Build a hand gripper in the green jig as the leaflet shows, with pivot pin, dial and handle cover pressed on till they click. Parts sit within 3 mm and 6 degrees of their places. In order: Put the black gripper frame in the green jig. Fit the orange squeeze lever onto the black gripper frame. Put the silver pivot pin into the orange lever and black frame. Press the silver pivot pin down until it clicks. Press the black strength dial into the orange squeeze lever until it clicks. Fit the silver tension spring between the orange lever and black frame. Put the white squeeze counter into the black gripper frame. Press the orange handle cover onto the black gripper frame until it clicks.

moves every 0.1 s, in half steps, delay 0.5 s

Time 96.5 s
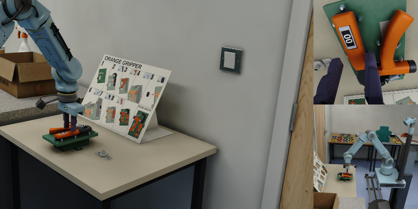C516 R429616564500600499430500571032e403510509

R486498514
hold
hold
hold
hold
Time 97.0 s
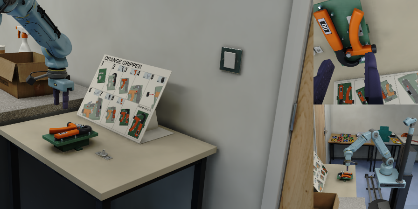C516 R418602574500600499430501571045e395507509

hold
hold
hold
hold
hold
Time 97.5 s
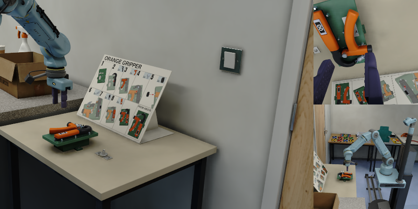C516 R418602575500600499430501571045e395507510

hold
hold
hold
hold
hold
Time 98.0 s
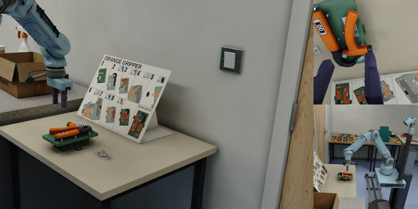C516 R418602575500600499430501571045e395507510

done
